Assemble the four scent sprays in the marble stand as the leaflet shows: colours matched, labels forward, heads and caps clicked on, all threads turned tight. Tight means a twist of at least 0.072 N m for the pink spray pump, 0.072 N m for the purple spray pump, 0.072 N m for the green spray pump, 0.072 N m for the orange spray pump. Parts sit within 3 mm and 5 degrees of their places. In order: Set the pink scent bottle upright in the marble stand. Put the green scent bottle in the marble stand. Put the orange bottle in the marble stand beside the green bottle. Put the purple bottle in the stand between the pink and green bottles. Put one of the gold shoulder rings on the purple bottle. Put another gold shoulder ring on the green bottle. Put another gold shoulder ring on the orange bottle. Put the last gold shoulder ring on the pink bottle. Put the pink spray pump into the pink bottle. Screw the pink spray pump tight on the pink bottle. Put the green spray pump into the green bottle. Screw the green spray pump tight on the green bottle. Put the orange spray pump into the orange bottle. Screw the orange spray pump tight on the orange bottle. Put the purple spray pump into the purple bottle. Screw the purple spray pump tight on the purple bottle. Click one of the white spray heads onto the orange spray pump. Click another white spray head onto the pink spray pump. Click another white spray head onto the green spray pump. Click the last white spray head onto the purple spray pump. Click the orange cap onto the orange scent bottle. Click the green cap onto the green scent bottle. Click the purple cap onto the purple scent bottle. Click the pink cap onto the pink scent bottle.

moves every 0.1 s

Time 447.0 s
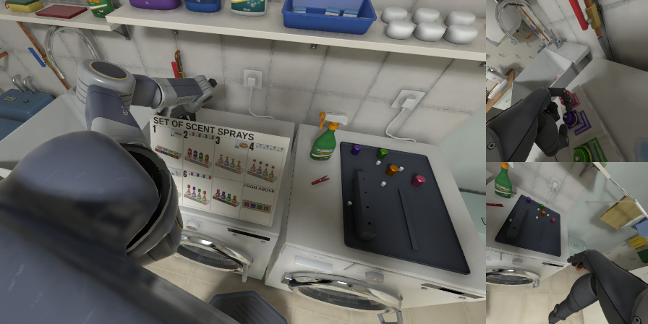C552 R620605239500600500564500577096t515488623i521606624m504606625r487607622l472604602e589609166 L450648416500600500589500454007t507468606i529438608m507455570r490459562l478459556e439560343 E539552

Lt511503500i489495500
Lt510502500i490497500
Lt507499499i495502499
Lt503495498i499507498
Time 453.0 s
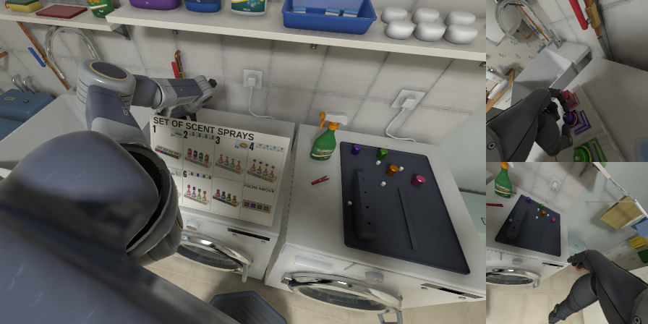C552 R620605239500600500564500577096t515488623i521606624m504606625r487607622l472604602e589609166 L450648416500600500589500454011t513470606i522435608m507455570r490459562l478459556e439560343 E539552

Lt507500500i494501500
Lt503495499i498506499
Lt501491498i501510497
Lt499491498i502510497
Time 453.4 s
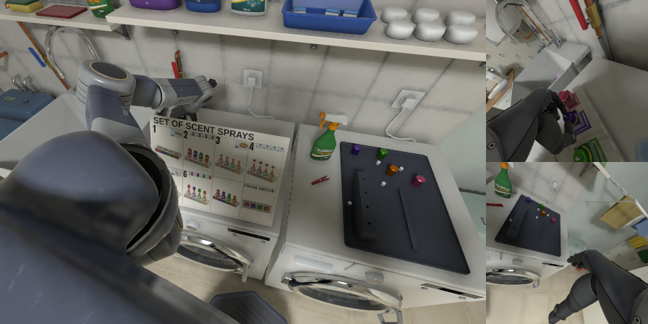C552 R620605239500600500564500577096t515488623i521606624m504606625r487607622l472604602e589609166 L450648416500600500589500454007t518468606i518438608m507455570r490459562l478459556e439560343 E539552

hold
Lt498493497
Lt498492497i502509496
Lt498492497i503509496
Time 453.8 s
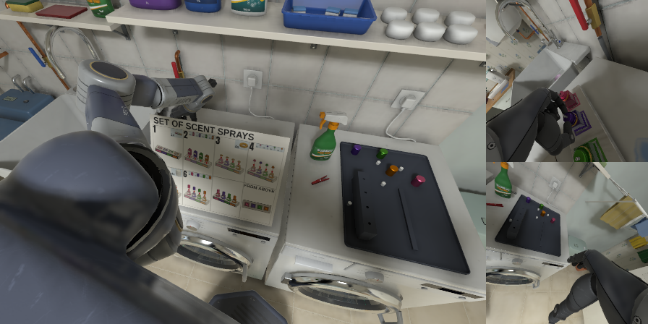C552 R620605239500600500564500577096t515488623i521606624m504606625r487607622l472604602e589609166 L450648416500600500589500454006t515467607i519438608m507455570r490459562l478459556e439560343 E539552

Lt497491497i503510496
Lt498490497i503510496
Lt498490497i501511496
Li500511496
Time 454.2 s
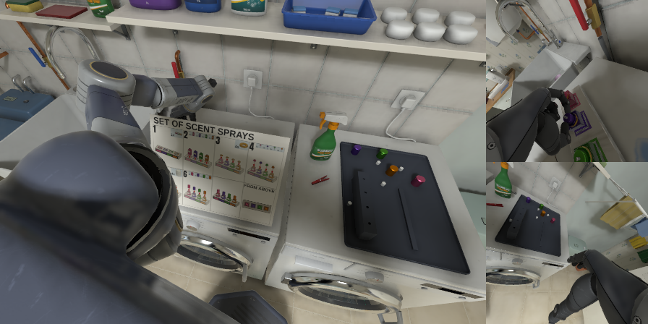C552 R620605239500600500564500577096t515488623i521606624m504606625r487607622l472604602e589609167 L450648416500600500589500454003t509465607i526440609m507455570r490459562l478459556e439560343 E539552

Lt498499500i502503499
Lt498501500i503500499
Lt497503499i503497499
Lt499503500i501497500
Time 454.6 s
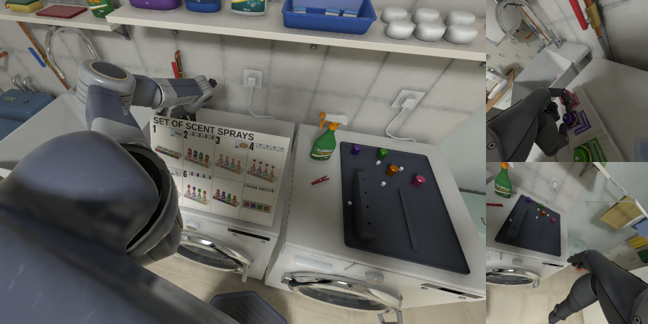C552 R620605239500600500564500577096t515488623i521606624m504606625r487607622l472604602e589609166 L450648416500600500589500454004t505466606i529440608m507455570r490459562l478459556e439560343 E539552

Lt504503500i497496500
Lt509503500i491495500
Lt512503500i489496500
Lt509501500i492499500
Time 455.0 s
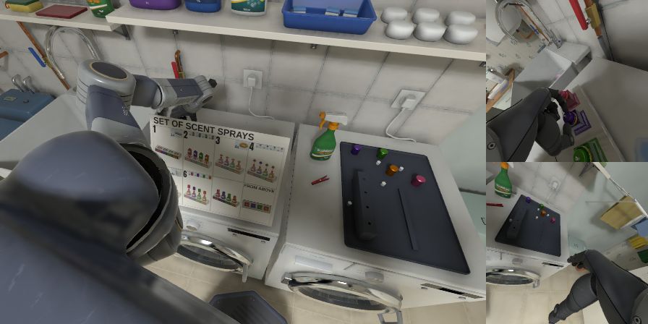C552 R620605239500600500564500577096t515488623i521606624m504606625r487607622l472604602e589609166 L450648416500600500589500454011t516470606i520434608m507455570r490459562l478459556e439560343 E539552

Lt505498499i497504499
Lt501493498i500509498
Lt500491497i501511497
Lt498492498
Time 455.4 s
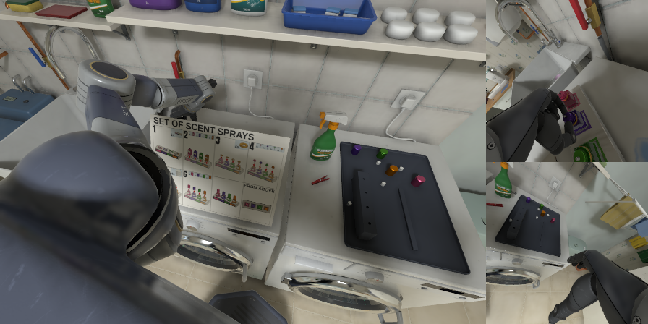C552 R620605239500600500564500577096t515488623i521606624m504606625r487607622l472604602e589609166 L450648416500600500589500454007t518468606i518438608m507455570r490459562l478459556e439560343 E539552

hold
Lt498492497i503509496
Lt498492497
Lt498491497i504510496
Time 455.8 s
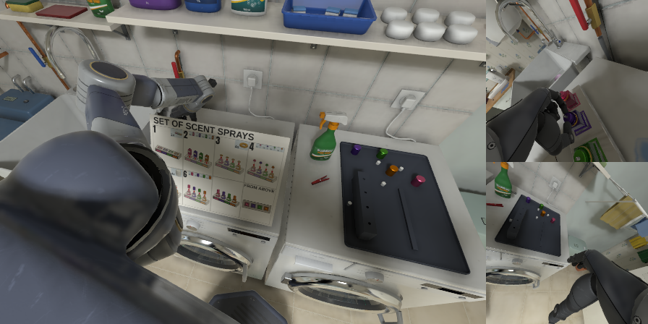C552 R620605239500600500564500577096t515488623i521606624m504606625r487607622l472604602e589609166 L450648416500600500589500454006t514467607i520438609m507455570r490459562l478459556e439560343 E539552

Lt498491497
Lt498490497i502510496
Lt499490496i500511495
Lt500490496
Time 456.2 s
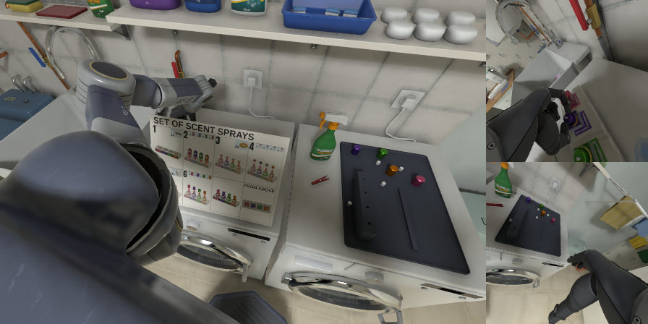C552 R620605239500600500564500577096t515488623i521606624m504606625r487607622l472604602e589609167 L450648416500600500589500454002t508465607i526441609m507455570r490459562l478459556e439560343 E539552

Lt498500500i502502499
Lt497503500i503498499
hold
Lt501503500i499496500
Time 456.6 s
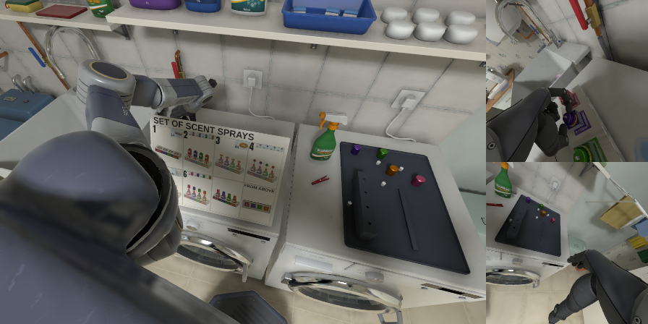C552 R620605239500600500564500577096t515488623i521606624m504606625r487607622l472604602e589609166 L450648416500600500589500454005t505467606i530440608m507455570r490459562l478459556e439560343 E539552

Lt507503500i493495500
Lt511503500i489495500
Lt511503500i490497500
Lt507499499i495502499
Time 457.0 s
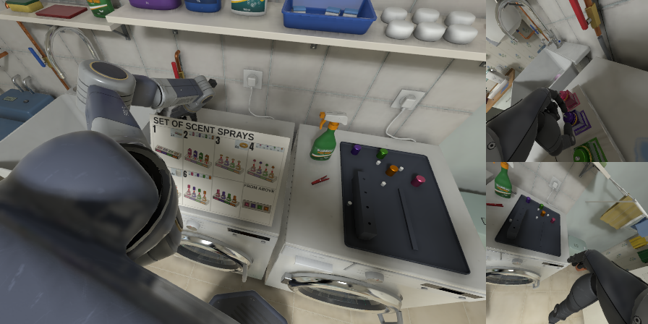C552 R620605239500600500564500577096t515488623i521606624m504606625r487607622l472604602e589609166 L450648416500600500589500454011t517470606i518434608m507455570r490459562l478459556e439560343 E539552

Lt503495498i499507498
Lt501491498i502511498
Lt499492498i502510498
Lt498492498
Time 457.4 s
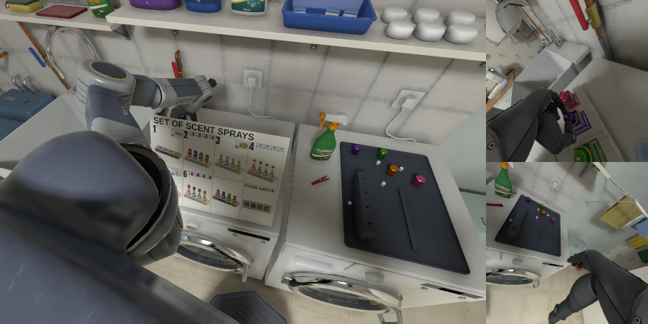C552 R620605239500600500564500577096t515488623i521606624m504606625r487607622l472604602e589609166 L450648416500600500589500454007t518468607i519438609m507455570r490459562l478459556e439560343 E539552

Lt498492497i502509496
Lt498492497
Lt497491497i502509496
Li502510496
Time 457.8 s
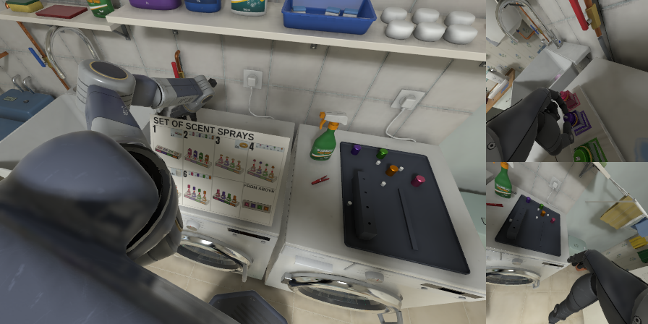C552 R620605239500600500564500577096t515488623i521606624m504606625r487607622l472604602e589609167 L450648416500600500589500454006t514467607i521438609m507455570r490459562l478459556e439560343 E539552

Lt498490497i503510496
Lt499490497i502511496
Lt500489496
Lt497498500i502503499
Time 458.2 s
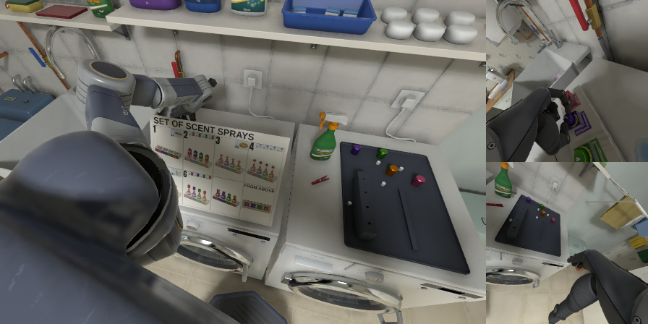C552 R620605239500600500564500577096t515488623i521606624m504606625r487607622l472604602e589609167 L450648416500600500589500454002t508465607i527441609m507455570r490459562l478459556e439560343 E539552

Lt497501500i503500499
Lt496503500i503498499
L500501498t500504499i501497499
Lt505504500i496495500
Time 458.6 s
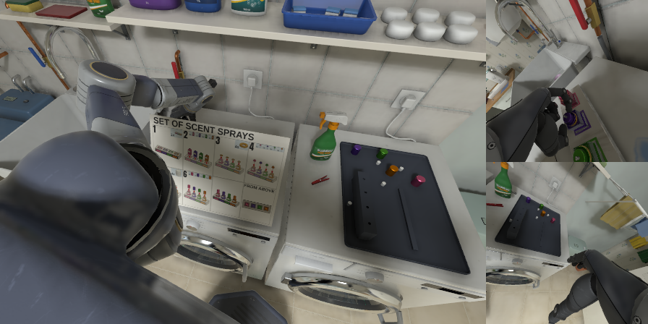C552 R620605239500600500564500577096t515488623i521606624m504606625r487607622l472604602e589609166 L450648416500600500589500454006t506468606i529439608m507455570r490459562l478459556e439560343 E539552

Lt511504500i491495500
Lt512503500i489496500
Lt508500499i492500499
Lt504496499i497505499
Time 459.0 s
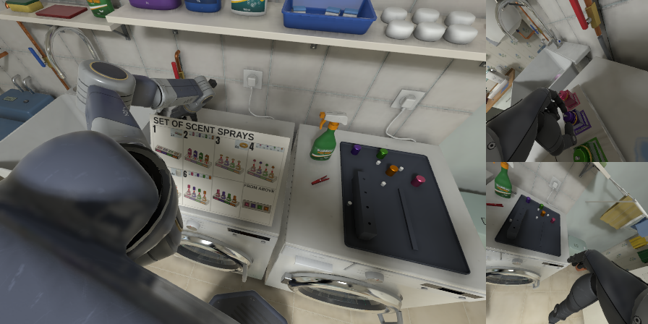C552 R620605239500600500564500577096t515488623i521606624m504606625r487607622l472604602e589609166 L450648416500600500589500454010t518470606i518435608m507455570r490459562l478459556e439560343 E539552

Lt501492498i501510498
Lt501491498i502511498
Lt498493498i501509497
Lt498492497
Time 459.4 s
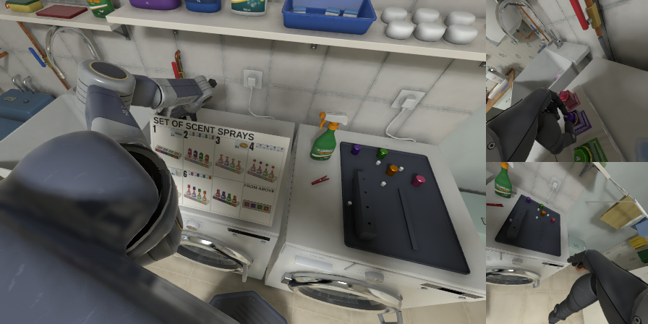C552 R620605239500600500564500577096t515488623i521606624m504606625r487607622l472604602e589609167 L450648416500600500589500454006t518468607i518438609m507455570r490459562l478459556e439560343 E539552

Lt497492497i502509496
Lt497492497i503509496
Lt497491497i504509496
Lt498490497i504510496
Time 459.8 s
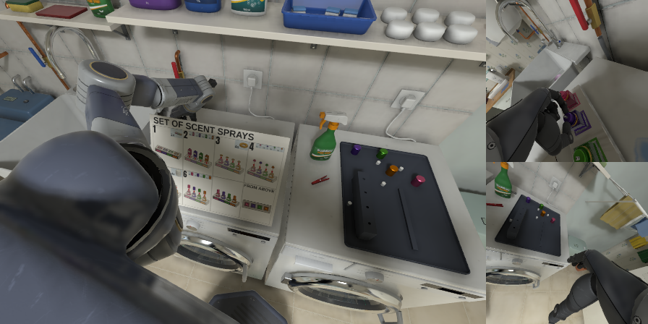C552 R620605239500600500564500577096t515488623i521606624m504606625r487607622l472604602e589609166 L450648416500600500589500454005t513467607i522439609m507455570r490459562l478459556e439560343 E539552

Lt498490497
Lt499490497i500511496
hold
Lt498501500i503501499
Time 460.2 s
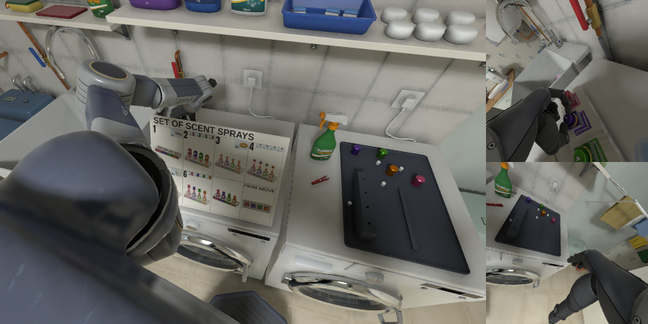C552 R620605239500600500564500577096t515488623i521606624m504606625r487607622l472604602e589609167 L450648416500600500589500454001t507464607i527442609m507455570r490459562l478459556e439560343 E539552

Lt497503500i504498499
L500501499t498504500i503497499
Lt503504500i498496500
Lt508504500i492495500
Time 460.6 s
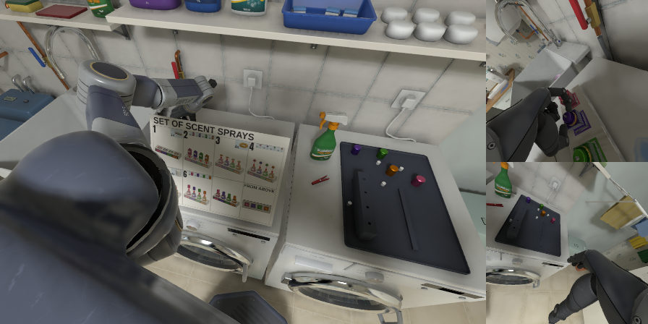C552 R620605239500600500564500577096t515488623i521606624m504606625r487607622l472604602e589609166 L450648416500600500589500454007t507468607i528438608m507455570r490459562l478459556e439560343 E539552

Lt512503500i489496500
Lt510501500i491498500
Lt506498499i496503499
Lt502494498i499508498
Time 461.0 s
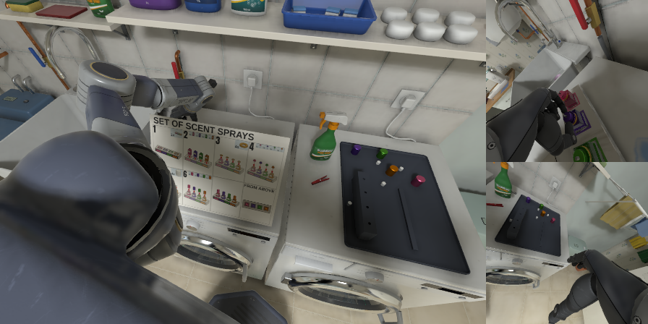C552 R620605239500600500564500577096t515488623i521606624m504606625r487607622l472604602e589609166 L450648416500600500589500454009t518469606i518436608m507455570r490459562l478459556e439560343 E539552

Lt500491497i501511497
Lt498492498
hold
Lt498492497i502509496
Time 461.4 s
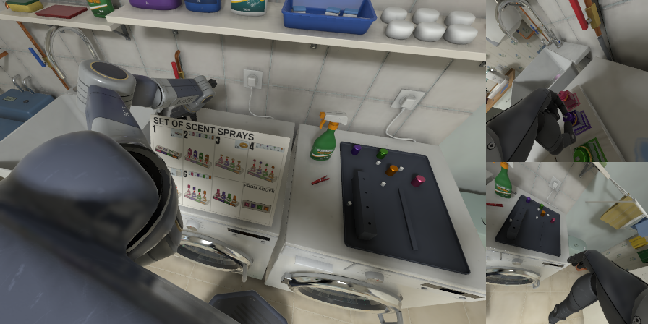C552 R620605239500600500564500577096t515488623i521606624m504606625r487607622l472604602e589609166 L450648416500600500589500454006t517468607i518438608m507455570r490459562l478459556e439560343 E539552

Lt498492497i503509496
Lt498491497i504510496
Lt497491497
Lt498490497i502510496
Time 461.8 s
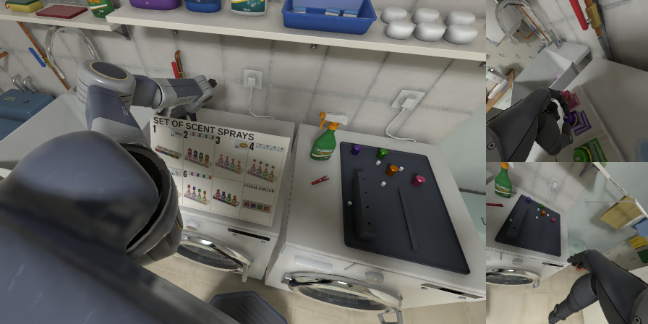C552 R620605239500600500564500577096t515488623i521606624m504606625r487607622l472604602e589609166 L450648416500600500589500454005t512467607i523439609m507455570r490459562l478459556e439560343 E539552

Li501510496
Lt500489497i500510496
Lt497499499i502503499
Lt496502499i503499499
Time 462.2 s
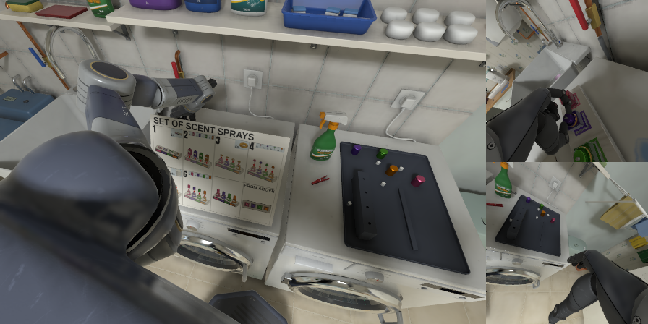C552 R620605239500600500564500577096t515488623i521606624m504606625r487607622l472604602e589609167 L450648416500600500589500454002t507464606i528441609m507455570r490459562l478459556e439560343 E539552

Li503498499
Lt501503500i500496500
Lt506504500i494495500
Lt511504500i490495500
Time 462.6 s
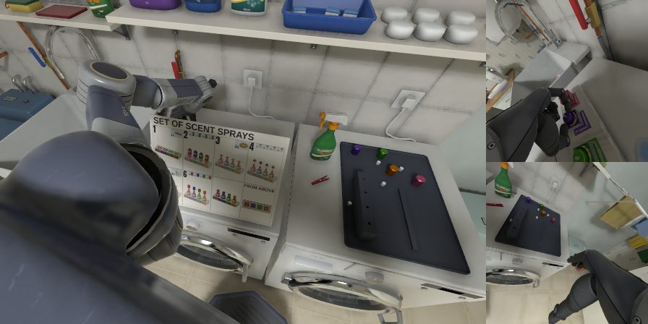C552 R620605239500600500564500577096t515488623i521606624m504606625r487607622l472604602e589609166 L450648416500600500589500454009t509469606i526436608m507455570r490459562l478459556e439560343 E539552

Lt512503500i490497500
Lt508500500i494501500
Lt503496499i498506499
Lt501492498i501510497
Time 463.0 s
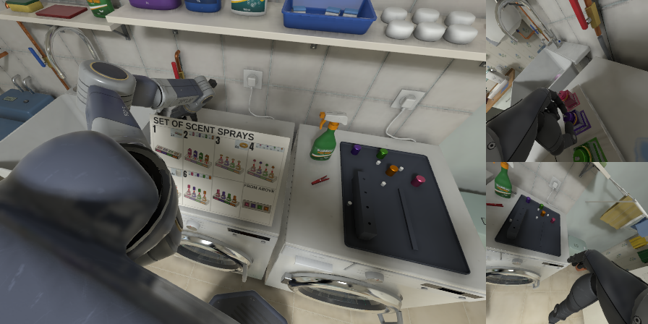C552 R620605239500600500564500577096t515488623i521606624m504606625r487607622l472604602e589609166 L450648416500600500589500454008t519469606i518437608m507455570r490459562l478459556e439560343 E539552

Lt498491498i501510497
hold
Lt498492497i502509496
Lt498492497i503509496
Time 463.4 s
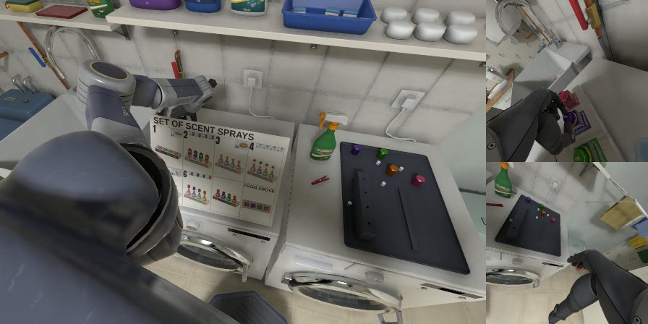C552 R620605239500600500564500577096t515488623i521606624m504606625r487607622l472604602e589609166 L450648416500600500589500454006t516467607i518438609m507455570r490459562l478459556e439560343 E539552

Lt497492497
Lt497491497i503510496
Lt498491497i503510496
Lt499490497i502511496
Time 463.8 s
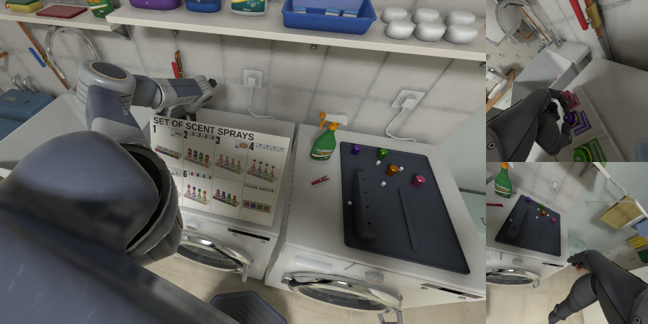C552 R620605239500600500564500577096t515488623i521606624m504606625r487607622l472604602e589609166 L450648416500600500589500454004t511466607i524439609m507455570r490459562l478459556e439560343 E539552

Lt500490497
Lt498498500i502503499
Lt497501500i502501499
Lt496503500i503498499
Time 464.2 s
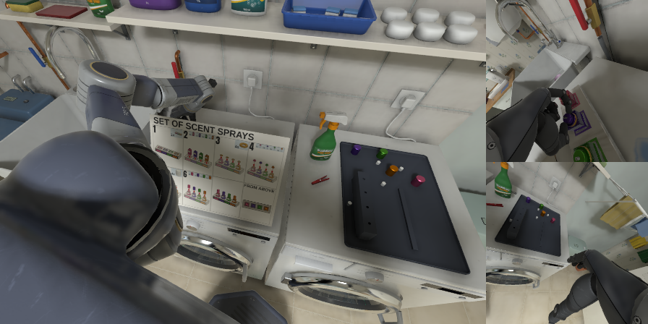C552 R620605239500600500564500577096t515488623i521606624m504606625r487607622l472604602e589609166 L450648416500600500589500454003t506465607i528441608m507455570r490459562l478459556e439560343 E539552

Lt498503499i501497499
Lt504503500i497495500
Lt510503500i492495500
Lt512503500i489496500
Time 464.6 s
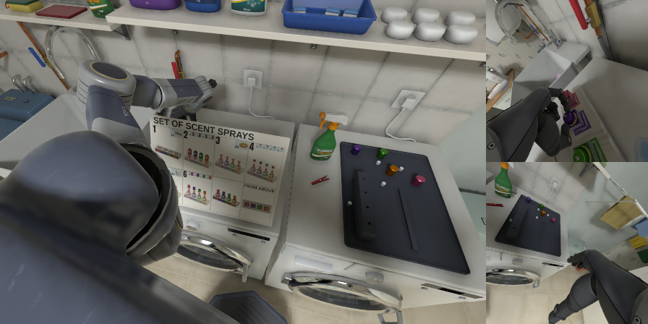C552 R620605239500600500564500577096t515488623i521606624m504606625r487607622l472604602e589609166 L450648416500600500589500454010t512469607i524435608m507455570r490459562l478459556e439560343 E539552

Lt509501499i492499499
Lt505498499i497504499
Lt501493498i500509498
Lt500491498i501511498
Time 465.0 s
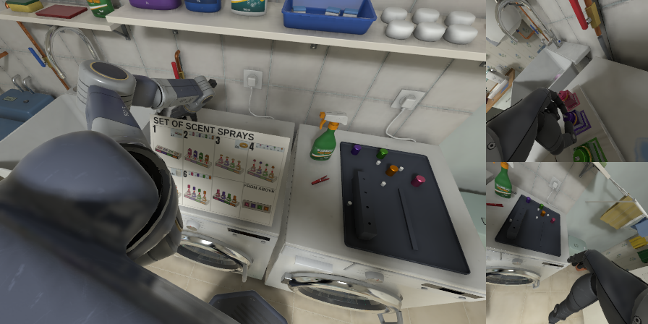C552 R620605239500600500564500577096t515488623i521606624m504606625r487607622l472604602e589609166 L450648416500600500589500454007t518468606i518438608m507455570r490459562l478459556e439560343 E539552

Lt498492498i501509497
hold
L500501498t498492497i503509496
Lt497492497e502498501
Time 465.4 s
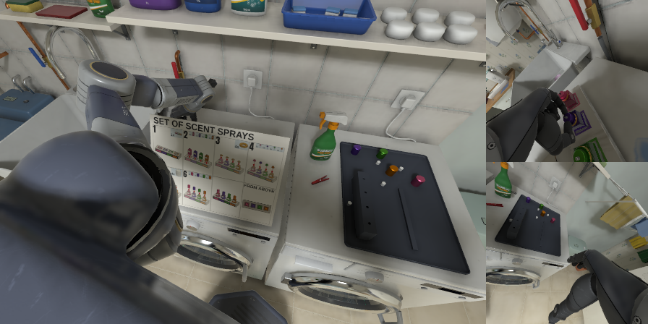C552 R620605239500600500564500577096t515488623i521606624m504606625r487607622l472604602e589609167 L450648416500600500589500454006t516468607i519438608m507455570r490459562l478459556e439560343 E539552

Lt497491497i503510496
Lt498491497i503510496
Lt498490497i502511496
Lt499490497
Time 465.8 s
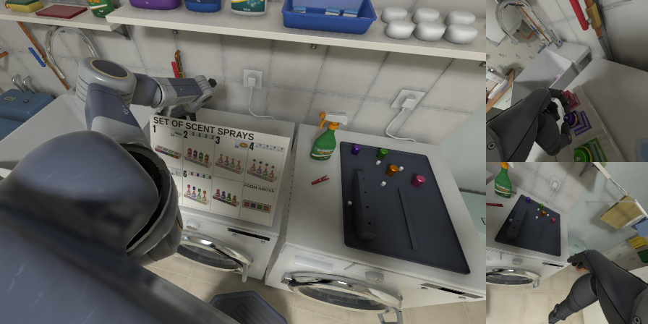C552 R620605239500600500564500577096t515488623i521606624m504606625r487607622l472604602e589609167 L450648416500600500589500454004t510466607i525440609m507455570r490459562l478459556e439559343 E539552

Lt500490497i499510496
Lt497499499i502502499
Lt496502499i503499499
Lt497503500
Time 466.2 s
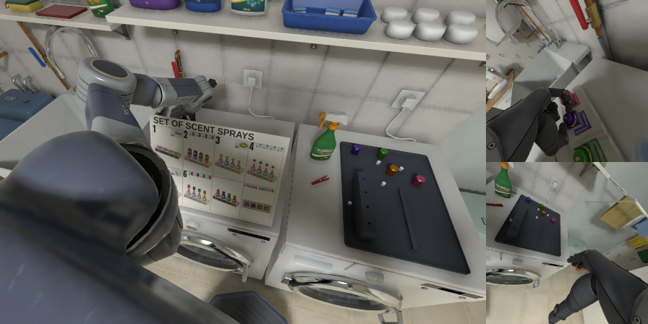C552 R620605239500600500564500577096t515488623i521606624m504606625r487607622l472604602e589609166 L450648416500600500589500454003t505466606i529441608m507455570r490459562l478459556e439559343 E539552

Lt501504501i499496500
Lt508504500i494495500
Lt512504500i490495500
Lt511502500i490497500
